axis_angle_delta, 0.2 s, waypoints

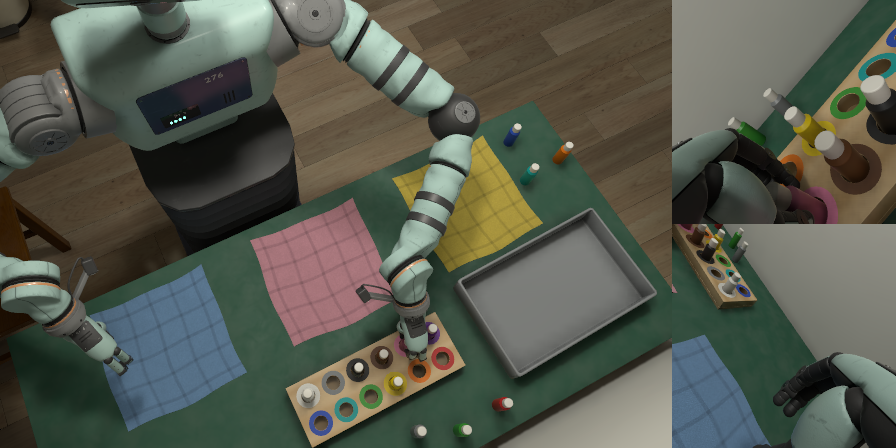R 386 -307 172, 0 0 -100, 97 26 0, 36, tips 13 15 104, 18 64 105, 3 64 105. L 593 172 64, 0 -2 -100, -100 8 0, 17, tips 14 -23 104, 18 -52 105, 3 -52 105. Base. Camera 682 -45 1152, -32 17 -93, 45 89 1

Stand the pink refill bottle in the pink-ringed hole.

right position: 0.0 0.0 0.0; gripper: 3.7; thumb: 0.0 -0.1 0.1; index: 0.0 0.1 0.0; middle: 0.0 0.1 0.0
left position: -0.1 0.0 -0.5; rotation: 0.62 -0.58 0.52 0.1; gripper: 0.3; thumb: 0.0 -1.1 -0.3; index: 0.0 0.8 -0.2; middle: 0.0 0.4 -0.2
base: 0.0 0.0 0.0
